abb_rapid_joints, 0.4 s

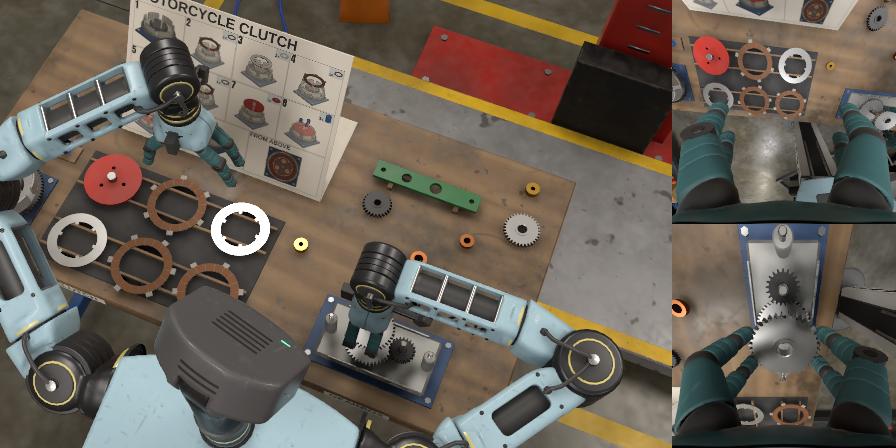R joints 90 49 -86 134 -87 93 91, 325 -122 110, 0 0 -100, -100 9 0, 63, tips 19 -39 131, 19 41 131, -19 39 131, -19 -38 131. L joints 127 47 -97 98 -62 106 -36, 433 200 307, 0 0 -100, 0 -100 0, 112, tips 19 66 131, 19 -66 131, -19 -66 131, -19 66 131. Torso joints 684. Base. Camera -161 -191 1466, 43 12 -90, 29 -96 1
T_ROB_R: MoveAbsJ [90.3,48.6,-86.1,134.5,-87.2,92.8,91.3], vmax, fine, tool0;
T_ROB_R: g_MoveTo 63.2;
T_ROB_R: Set_thumb [18.8,-38.8,130.7];
T_ROB_R: Set_index [18.6,40.7,130.9];
T_ROB_R: Set_middle [-18.6,39.0,131.0];
T_ROB_R: Set_ring [-18.6,-37.6,131.1];
T_ROB_L: MoveAbsJ [126.7,47.2,-97.0,98.5,-62.2,105.7,-36.3], vmax, fine, tool0;
T_ROB_L: g_MoveTo 111.7;
T_ROB_L: Set_thumb [18.6,66.1,131.0];
T_ROB_L: Set_index [18.6,-66.1,131.1];
T_ROB_L: Set_middle [-18.6,-66.1,131.1];
T_ROB_L: Set_ring [-18.6,66.1,131.0];
Set_torso [683.7];
Set_base [0.0,0.0,0.0];

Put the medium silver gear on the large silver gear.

T_ROB_R: MoveAbsJ [89.4,48.1,-87.2,134.4,-89.3,92.1,95.5], vmax, fine, tool0;
T_ROB_R: g_MoveTo 48.3;
T_ROB_R: Set_thumb [18.6,-16.1,126.7];
T_ROB_R: Set_index [18.6,5.2,122.8];
T_ROB_R: Set_middle [-18.6,5.1,122.9];
T_ROB_R: Set_ring [-18.6,-5.7,123.0];
Set_base [0.2,0.1,0.0];
